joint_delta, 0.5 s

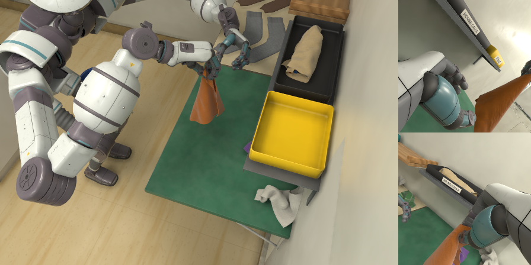R joints 128 52 -59 121 70 -73 50, 709 -95 1164, 27 25 -93, 88 33 35, 0, tips 18 48 154, 26 61 154, 6 62 155. L joints 88 65 -54 110 147 -27 7, 716 134 1003, -20 -97 -16, -96 23 -14, 49, tips 21 -23 153, 30 -93 154, 6 -93 155. Torso joints 284. Base. Camera 931 -805 1918, -19 53 -83, 95 32 -1

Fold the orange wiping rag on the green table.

R465510533461648574300501t506529489i503483493m501491495 L478447554440491374516499t500499500i500500500m500500500 B500500500
